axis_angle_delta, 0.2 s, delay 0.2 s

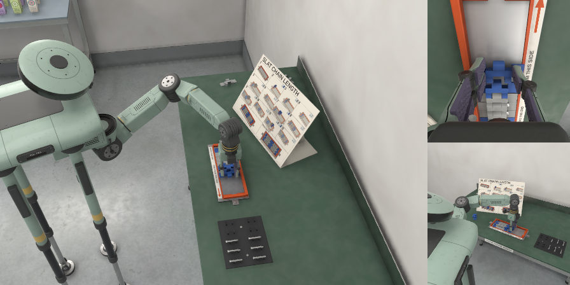R 644 -306 919, 0 0 -100, -95 31 0, 42. Base. Camera 70 -1339 2349, 30 61 -73, 90 -44 -1

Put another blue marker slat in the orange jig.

position: 0.5 0.0 -0.2; rotation: 0.62 0.35 -0.70 0.1; gripper: 3.4
